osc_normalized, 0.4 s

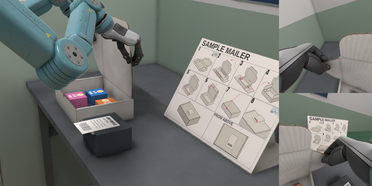R 551 -165 224, 35 24 -91, 56 -83 0, 0, tips 10 41 124, 17 52 124, 2 57 126. L 624 174 226, 22 -35 -91, -85 -53 0, 0, tips 13 -39 123, 23 -48 124, 6 -55 126. Base. Camera -106 -1061 533, 57 74 -36, 79 -61 0

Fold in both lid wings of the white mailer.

[-0.095, 0.078, -0.006, -0.014, -0.043, -0.378, 1.00, 0.009, -0.002, 0.000, 0.000, 0.000, 0.000, 0.005, -0.007, -0.005, -0.121, -0.035, -0.001, -0.018, -0.050, 0.382, 0.99, 0.000, 0.000, 0.000, 0.000, 0.000, 0.000, 0.001, 0.009, -0.004, 0.000, 0.000, 0.000]
